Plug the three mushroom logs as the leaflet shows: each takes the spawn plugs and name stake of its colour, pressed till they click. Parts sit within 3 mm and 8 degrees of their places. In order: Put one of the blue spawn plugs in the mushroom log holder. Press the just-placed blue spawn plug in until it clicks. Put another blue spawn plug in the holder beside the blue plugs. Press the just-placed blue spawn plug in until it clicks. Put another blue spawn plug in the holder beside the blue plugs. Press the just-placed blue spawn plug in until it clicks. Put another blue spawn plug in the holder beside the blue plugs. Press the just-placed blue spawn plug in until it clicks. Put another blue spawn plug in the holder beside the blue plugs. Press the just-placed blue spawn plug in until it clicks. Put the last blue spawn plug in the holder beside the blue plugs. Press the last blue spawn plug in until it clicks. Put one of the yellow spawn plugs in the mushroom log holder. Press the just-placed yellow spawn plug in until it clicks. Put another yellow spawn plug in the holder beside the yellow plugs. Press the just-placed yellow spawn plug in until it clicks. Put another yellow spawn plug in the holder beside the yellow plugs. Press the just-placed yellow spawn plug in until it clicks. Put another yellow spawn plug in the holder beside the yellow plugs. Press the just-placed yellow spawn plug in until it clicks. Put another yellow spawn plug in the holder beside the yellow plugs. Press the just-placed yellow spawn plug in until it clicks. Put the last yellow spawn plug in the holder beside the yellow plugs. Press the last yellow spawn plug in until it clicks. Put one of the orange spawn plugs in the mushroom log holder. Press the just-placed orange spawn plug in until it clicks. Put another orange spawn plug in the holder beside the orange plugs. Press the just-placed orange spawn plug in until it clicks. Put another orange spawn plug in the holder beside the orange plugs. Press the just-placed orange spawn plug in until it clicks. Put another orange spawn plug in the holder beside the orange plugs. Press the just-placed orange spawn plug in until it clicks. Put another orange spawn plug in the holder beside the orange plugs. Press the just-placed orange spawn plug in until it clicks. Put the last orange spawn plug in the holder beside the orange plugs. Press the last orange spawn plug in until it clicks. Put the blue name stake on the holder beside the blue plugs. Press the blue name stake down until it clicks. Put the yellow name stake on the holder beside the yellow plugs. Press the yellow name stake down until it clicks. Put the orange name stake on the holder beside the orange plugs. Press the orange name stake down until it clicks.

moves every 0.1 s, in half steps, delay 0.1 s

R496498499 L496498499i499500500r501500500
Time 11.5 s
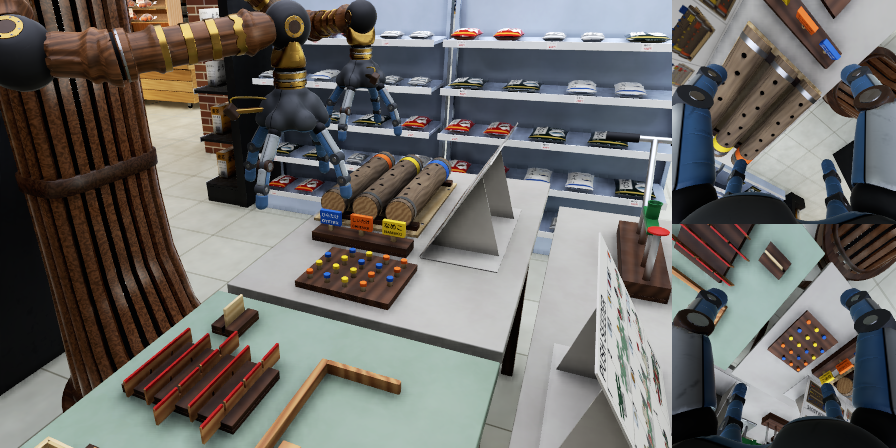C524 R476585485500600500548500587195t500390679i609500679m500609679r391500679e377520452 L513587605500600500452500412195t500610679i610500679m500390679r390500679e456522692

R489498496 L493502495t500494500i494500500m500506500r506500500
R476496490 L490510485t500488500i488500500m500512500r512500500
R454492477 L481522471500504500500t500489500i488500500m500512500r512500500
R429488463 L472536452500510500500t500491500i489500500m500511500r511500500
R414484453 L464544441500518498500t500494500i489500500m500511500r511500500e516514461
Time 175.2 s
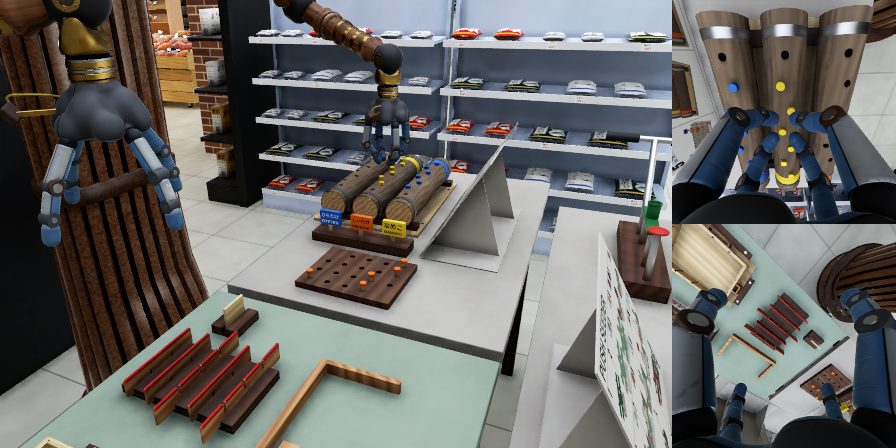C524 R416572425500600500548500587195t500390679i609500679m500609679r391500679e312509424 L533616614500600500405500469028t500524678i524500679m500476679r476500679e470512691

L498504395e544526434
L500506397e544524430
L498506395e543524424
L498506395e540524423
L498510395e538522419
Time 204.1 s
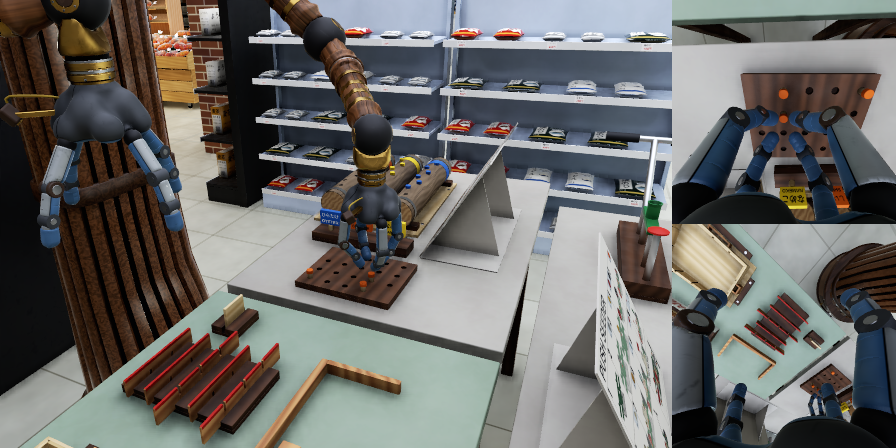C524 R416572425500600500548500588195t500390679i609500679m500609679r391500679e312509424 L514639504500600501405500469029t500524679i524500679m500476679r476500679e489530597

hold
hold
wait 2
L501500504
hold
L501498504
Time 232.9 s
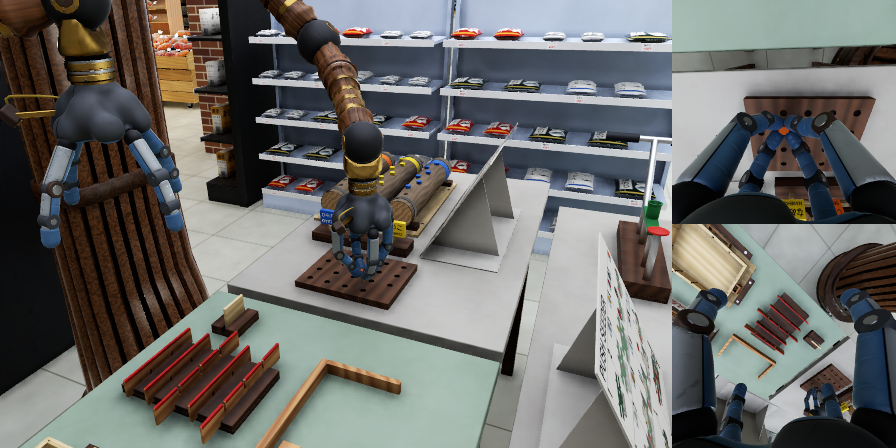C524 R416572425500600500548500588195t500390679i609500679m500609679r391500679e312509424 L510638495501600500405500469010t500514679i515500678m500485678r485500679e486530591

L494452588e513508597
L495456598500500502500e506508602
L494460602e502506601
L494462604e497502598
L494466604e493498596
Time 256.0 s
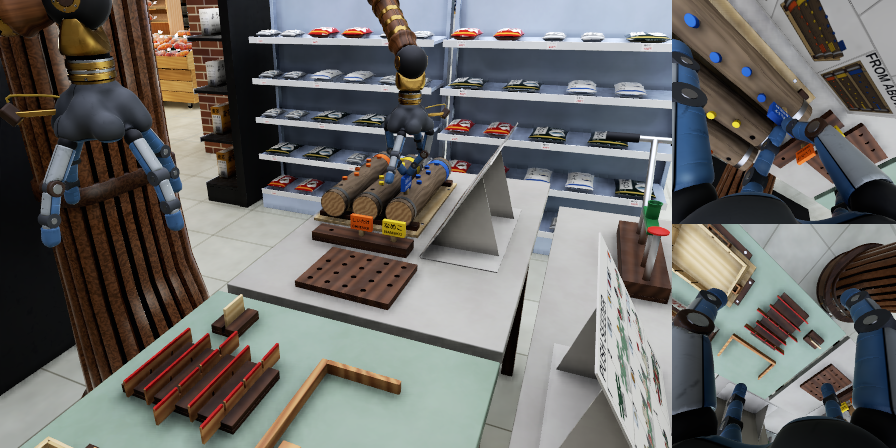C524 R416572425500600500548500588195t500390679i609500679m500609679r391500679e312509424 L544614588500600500590500457000t500508680i642500661m500492679r354500657e509480663

L498514502t500485490i497500502m500522486r507500506
L500518502t500483490i494500505m500525484r509500508
L500522502i493500505r509500507
L500522502t500484490i495500503r507500505
Li496500503r506500504
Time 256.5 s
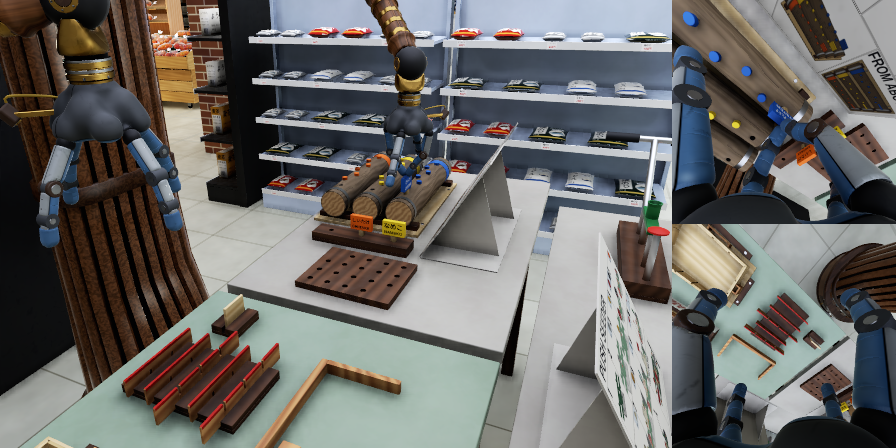C524 R416572425500600500548500588195t500390679i609500679m500609679r391500679e313509424 L544615588500600500590500457000t500506678i632500669m500493678r366500668e509481663

Li494500504r505500503
Li493500504r505500503
L500518502i497500502r506500503
L500506502i498500501r506500503
L498492500t500485491i499500501m500523485r504500502
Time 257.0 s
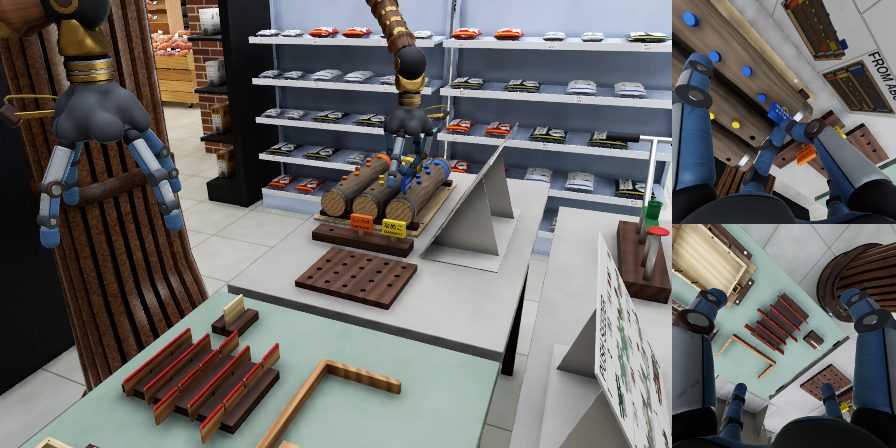C524 R416572425500600500548500588195t500390679i609500679m500609679r391500679e313509424 L544615588500600500590500457000t500506678i627500672m500493678r374500673e509481662

L495476495500502498500t500495495i504500497m500511491r494500496e506480499
L490464485500508498500t500511500i515500489m500493498r484500489e509472494
L484466478500518500500t500514499m500483500r481500486e512474486
L481478473500528500500t500516501i513500490m500482502r485500489
L483488472500534500500i509500492r491500493
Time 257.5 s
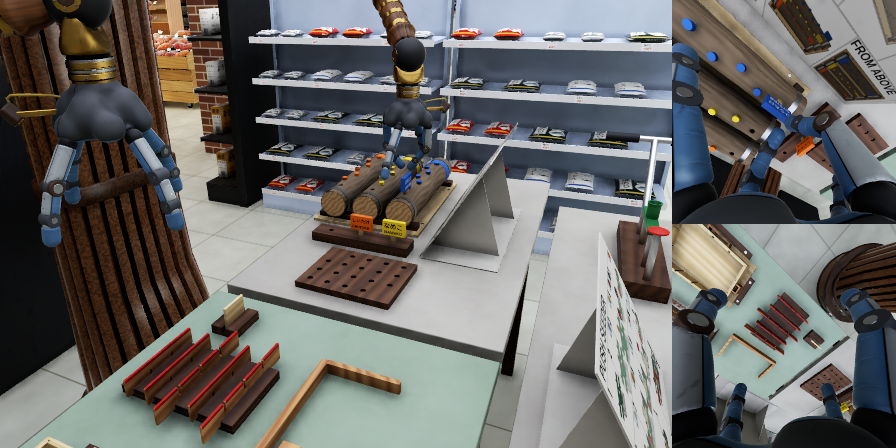C524 R416572425500600500548500587195t500390679i609500679m500609679r391500679e312509424 L542608583500600500584500446019t500520678i640500663m500481678r359500661e512475661

L486496476500536500500
L489500480500536500500r498500498
L487502480500536500500
L486502478500536500500
L486502478500536500500
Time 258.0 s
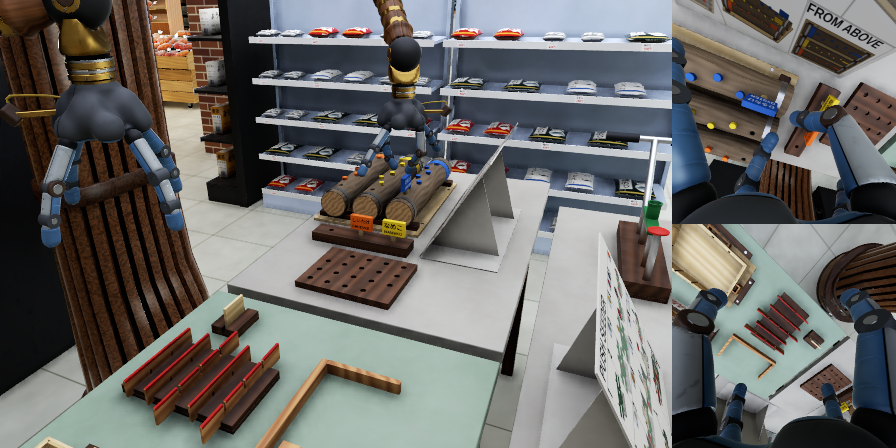C524 R417572425500600500548500588195t500390679i609500679m500609679r391500679e312509424 L539608577500600500563500423030t500525679i645500657m500475679r355500658e514474656

L486504478500536500500
L486506478500536500500
L489506480500536500500e509496470
L489506481498534500500e509496470
L492506485498526500500e506500477
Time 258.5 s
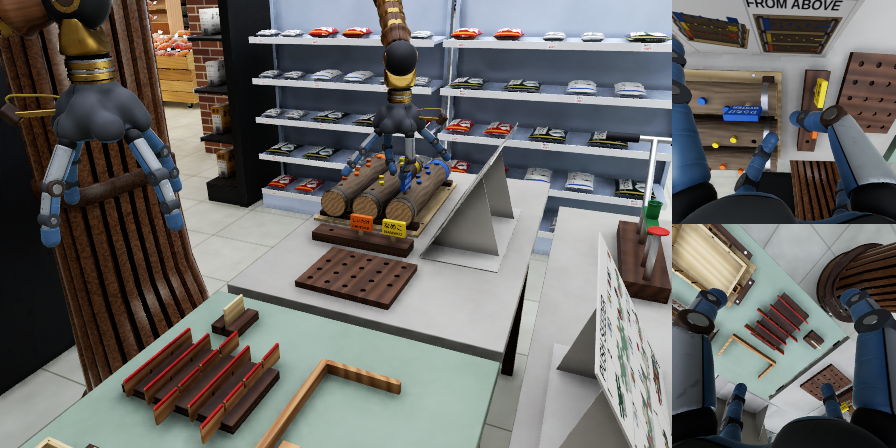C524 R416572425500600500548500587195t500390679i609500679m500609679r391500679e312509424 L535610570500600500530500405030t500525679i646500657m500475679r354500657e517472648

L490506487500520502500e509492468
L486508488500518502500e526444421
L491504491500516500500e533398377
L499498492500514498500e523402375
L501494496500508498500e509448426
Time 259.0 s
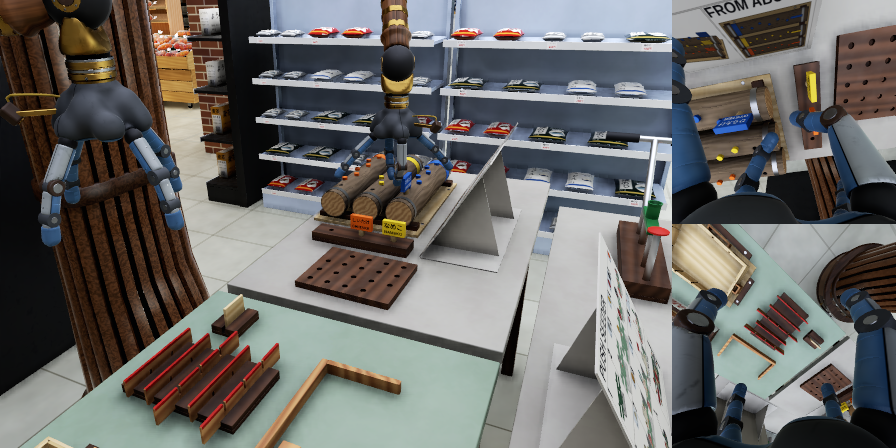C524 R417572425500600500548500587195t500390679i609500679m500609679r391500679e312509424 L534612567500600500513500401030t500525679i646500657m500475679r354500657e522456626

Le502490473
hold
hold
hold
hold
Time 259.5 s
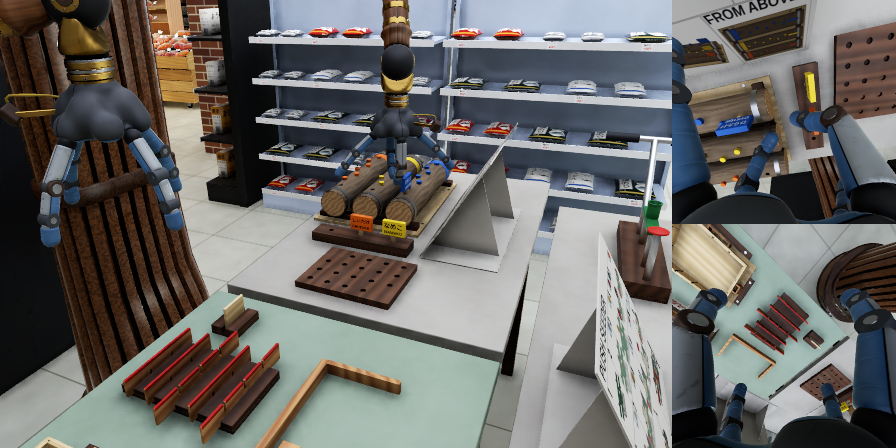C524 R416572425500600500548500588195t500390679i609500679m500609679r391500679e312509425 L534611567501600500513500401030t500525679i646500657m500475679r354500657e523453623

hold
L498500498
hold
L496498503
hold
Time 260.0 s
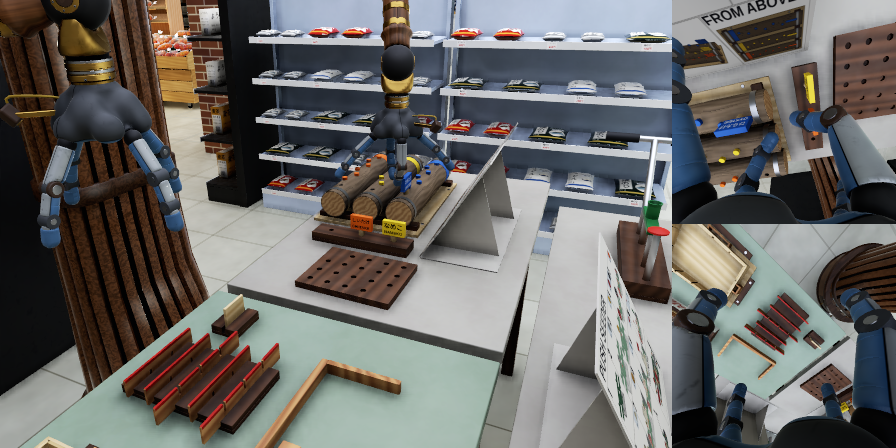C524 R416572425500600500548500587195t500390679i609500679m500609679r391500679e312509425 L534611566501600500512500401030t500525679i646500657m500475679r354500657e523454623

hold
hold
L494498491500496500500
L493496481500492500500e500520500
L493494479500482500500e499530516
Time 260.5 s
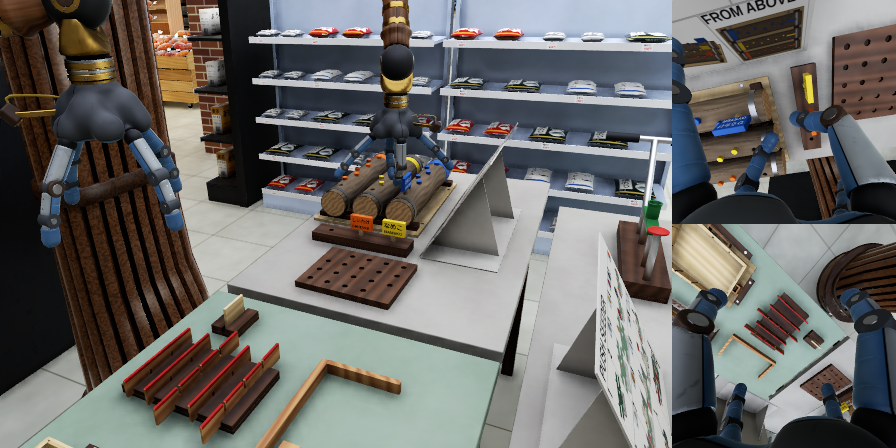C524 R416572425500600500548500588195t500390679i609500679m500609679r391500679e312509424 L533611564501600500515500401030t500525679i646500657m500475679r354500657e523455623

L492494485500470500500e496536529
L494494489500464500500e495538531
L495500493500464500500e494546527
L497500492500466498500e493542532
L494498489498466498500e491548532
